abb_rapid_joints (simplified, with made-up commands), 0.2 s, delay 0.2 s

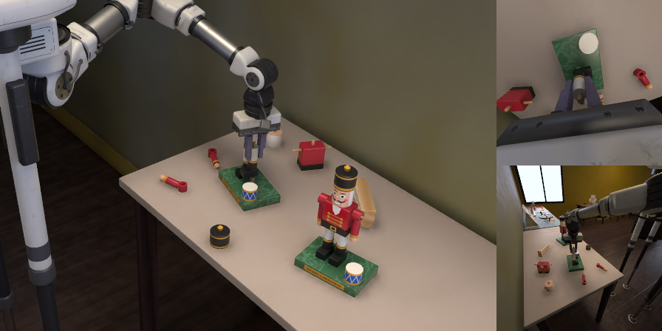R joints -27 105 107 105 79 71 31, 692 -190 113, -1 1 -100, -97 26 1, 22. Torso joints 669. Base. Camera -306 -1286 1080, 55 62 -56, 77 -64 6
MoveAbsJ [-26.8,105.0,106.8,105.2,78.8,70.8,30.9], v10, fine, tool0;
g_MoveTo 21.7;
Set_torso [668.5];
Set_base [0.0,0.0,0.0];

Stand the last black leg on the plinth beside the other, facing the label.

MoveAbsJ [-26.8,104.9,107.2,105.1,79.1,70.5,29.9], v10, fine, tool0;
g_MoveTo 0.3;
Set_base [-0.1,0.0,0.0];
